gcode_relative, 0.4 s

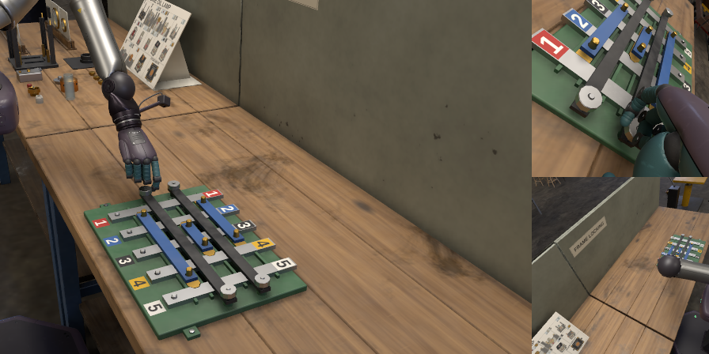R 393 -192 40, 1 -1 -100, 2 -100 1, 36, tips 15 10 114, 18 78 115, 6 44 75, -10 40 66, -21 39 59. Base. Camera -20 -1391 702, 47 76 -45, 86 -50 5

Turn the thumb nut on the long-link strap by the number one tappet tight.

G91 G1 X-10.2 Y24.6 Z0.4 A0.0 B0.0 C0.0 S39.8
M100 (index) -1.7 1.5 0.4
M100 (base) -0.5 -0.4 -0.1
